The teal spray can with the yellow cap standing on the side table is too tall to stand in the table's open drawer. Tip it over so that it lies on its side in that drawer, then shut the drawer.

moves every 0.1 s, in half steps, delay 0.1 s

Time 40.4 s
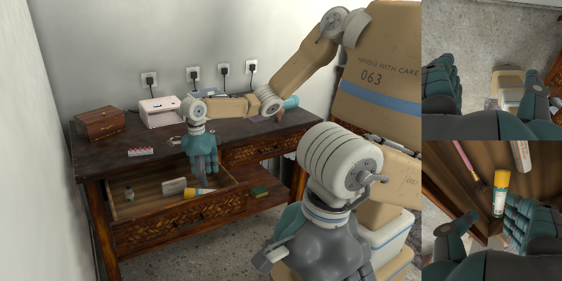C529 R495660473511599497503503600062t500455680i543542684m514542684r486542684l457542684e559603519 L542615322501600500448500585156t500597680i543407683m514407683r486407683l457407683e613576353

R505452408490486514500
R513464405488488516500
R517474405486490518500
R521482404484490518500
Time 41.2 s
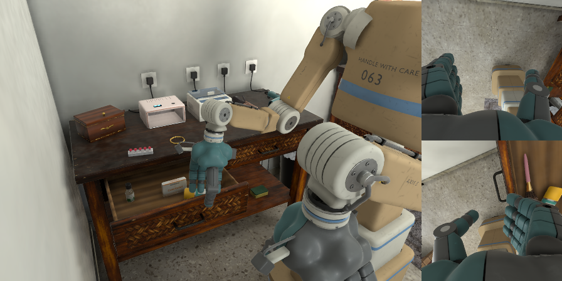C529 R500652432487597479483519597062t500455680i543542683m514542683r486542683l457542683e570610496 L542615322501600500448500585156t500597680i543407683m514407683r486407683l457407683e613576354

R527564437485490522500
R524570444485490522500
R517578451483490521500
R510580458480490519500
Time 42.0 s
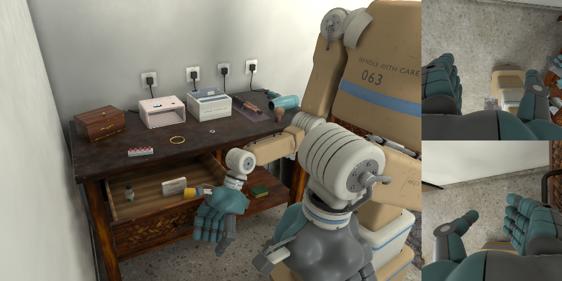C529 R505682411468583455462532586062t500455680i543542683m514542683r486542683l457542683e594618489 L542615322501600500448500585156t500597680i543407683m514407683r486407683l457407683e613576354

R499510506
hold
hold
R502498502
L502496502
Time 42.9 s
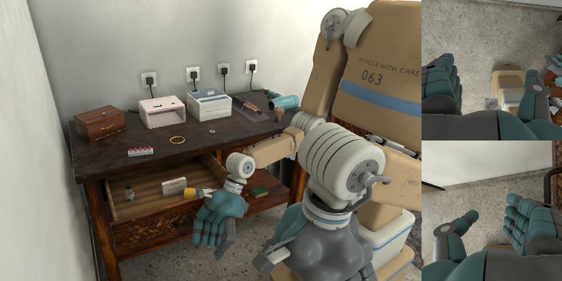C529 R505685411468582453461534586062t500455680i543542683m514542683r486542683l457542683e593618490 L542615322501600500448500586156t500597680i543407683m514407683r486407683l457407683e613576353

hold
R501496504
R497496508
R494498517
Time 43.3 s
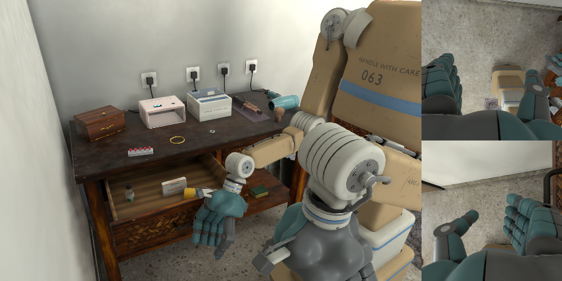C529 R505685411468582453460534585062t500455680i543542683m514542683r486542683l457542683e593618490 L542615322501600500448500585156t500597680i543407683m514407683r486407683l457407683e613576353

R491498523
R490498526500502500500
R488496528500504500500
R484496533500506500500
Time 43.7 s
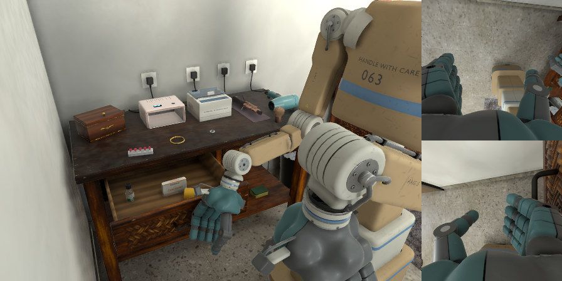C529 R502684416467582453461534586061t500455680i543542683m514542683r486542683l457542683e592618493 L542615322501600500448500585156t500597680i543407683m514407683r486407683l457407683e613576353

R479500539500510500500
R476500544500514500500
R474500544500518500500
R472500546500520500500
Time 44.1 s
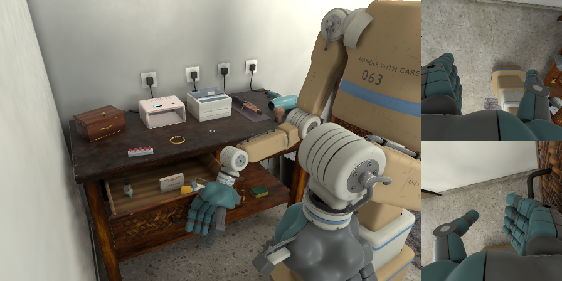C529 R497684425463582457470533589061t500455680i543542683m514542683r486542683l457542683e590618498 L542615322501600500448500585156t500597680i543407683m514407683r486407683l457407683e613576353

R472500546498522500500
R472498544498524500500
R472500544500524500500
R472500542500524500500
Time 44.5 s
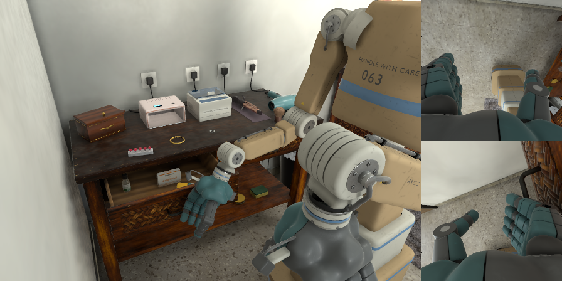C529 R491684433457582463483533593061t500455680i543541683m514542683r486542683l457542683e589618501 L542615322501600500448500586156t500597680i543407683m514407683r486407683l457407683e613576353

R472500544500524500500
R470500543498526500500i500501500
R469498541498526498500
R471498540500524498500
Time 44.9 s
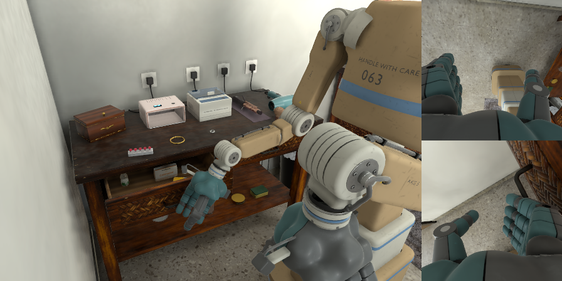C529 R484684441450582471500534594060t500455680i543541683m514541683r486541683l457541683e587618504 L542615322501600500448500586156t500597680i543407683m514407683r486407683l457407683e613576353

R471498540500524500500
R469498541500524500500i500502500
R469496541500522500500
R470496543500522502500
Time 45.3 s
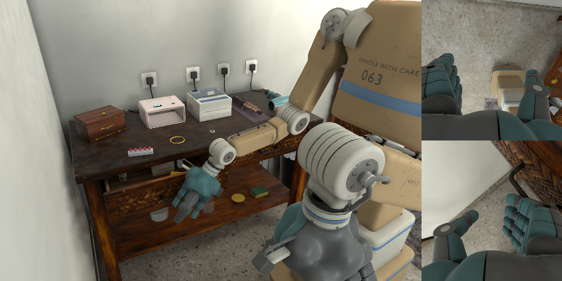C529 R477684450447582480517533593060t500455680i543541683m514541683r486541683l457541683e583617506 L542615322501600500448500585156t500597680i543407683m514407683r486407683l457407683e613576353

R472496542500522502500
R471496540498520500500
R470496543500516500500
R472498544500514500500
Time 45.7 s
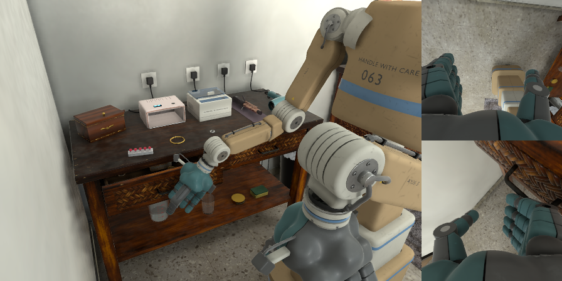C529 R470684459444582488531534589060t500455680i543541683m514541683r486541683l457541683e579615507 L542615322501600500448500585156t500597680i543407683m514407683r486407683l457407683e613576353

R474498544500512500500
R476498544i500503500
R480496545
R484496541
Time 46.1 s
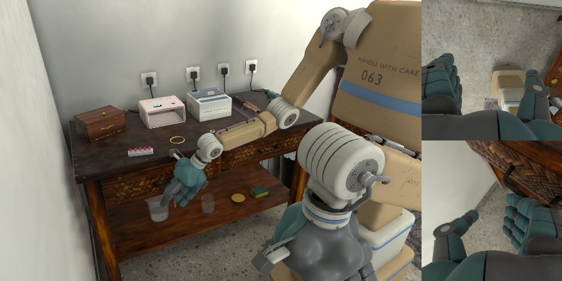C529 R464684469443582493537533587061t500455680i543542683m514542683r486542683l457542683e574613511 L542615322501600500448500585156t500597680i543407683m514407683r486407683l457407683e613576353

R486496532
R491496523498500500500
R491496522
R493498519
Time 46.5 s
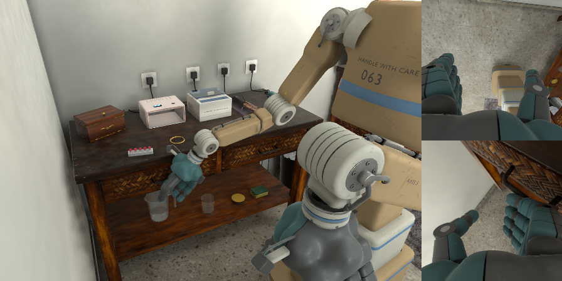C529 R461684475443582492537534587061t500455680i543542683m514542683r486542683l457542683e572611516 L542615322501600500448500585156t500597680i543407683m514407683r486407683l457407683e613576353

R494498517
R495498519i500503501
R493498519i500504501
Ri500505501
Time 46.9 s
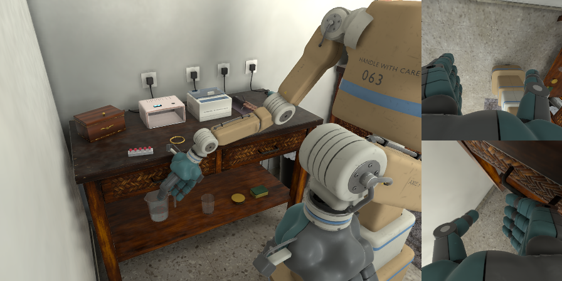C529 R460684476443582493538534586059t500455680i543540683m514540683r486540683l457540683e571611517 L542615322501600500448500585156t500597680i543407683m514407683r486407683l457407683e613576353

L503496504
Ri500506501
Ri500507501
L501496504
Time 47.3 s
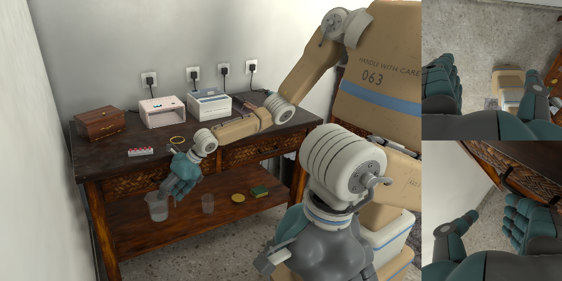C529 R460684476443582493538534586059t500455680i543540683m514540683r486540683l457540683e571611516 L542615322501600500448500586156t500597680i543407683m514407683r486407683l457407683e613576353

Ri500508501
hold
R497496510i500509501
R504490501t500497500i500512501m500505500r500505500l500505500
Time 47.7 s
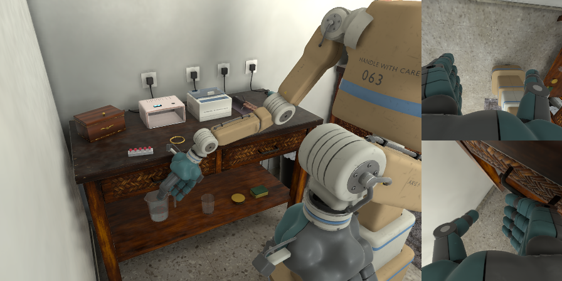C529 R460684476443582493538534586059t500455680i543540683m514540683r486540683l457540683e571611516 L542615322501600500448500586156t500597680i543407683m514407683r486407683l457407683e613576353

R514480482t500492500i500519500m500510500r500510500l500510500
R523470460t500486500i500525500m500514500r500514500l500514500
R531460437t500485500i500520500m500513500r500513500l500513500 L504496501
R536458428i500510500m500508500r500508500l500508500
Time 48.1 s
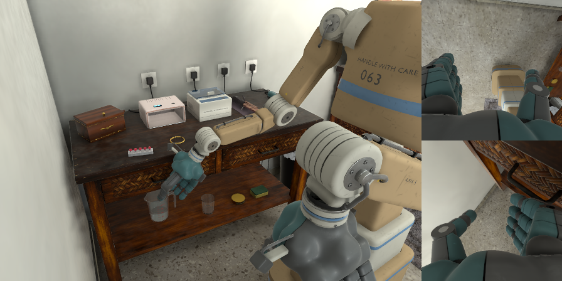C529 R463680471443582492537534587081t500447680i543553684m514553684r486553684l457553684e573612516 L542615323501600500448501586156t500597680i543407683m514407683r486407683l457407683e613576354

R533462435t500493500i500504500
R527468448i500501500
R517478465
R511486480500500500500 L502496502
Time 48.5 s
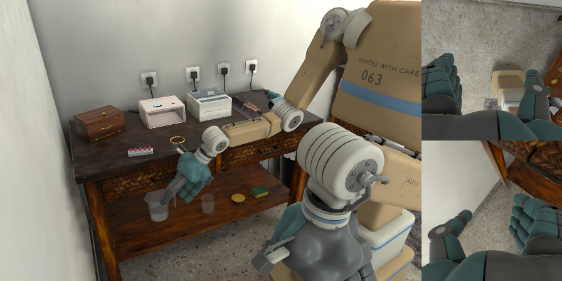C529 R470673458443582492537534587094t500439680i543559684m514559684r486559684l457559684e577614508 L542615322501600500448500585156t500597680i543407683m514407683r486407683l457407683e613576354

R505492491
hold
hold
R502496502
hold
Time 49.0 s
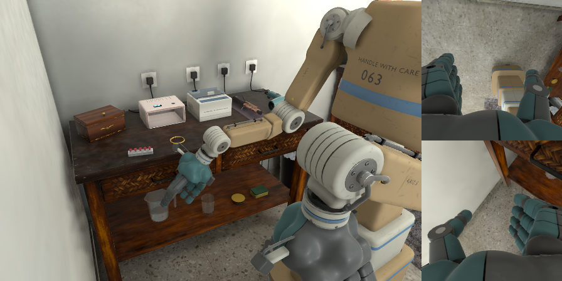C529 R470672456443582492537534587094t500439680i543559684m514559684r486559684l457559684e578615506 L542615322501600500448500585156t500597680i543407683m514407683r486407683l457407683e613576354

hold
hold
hold
hold
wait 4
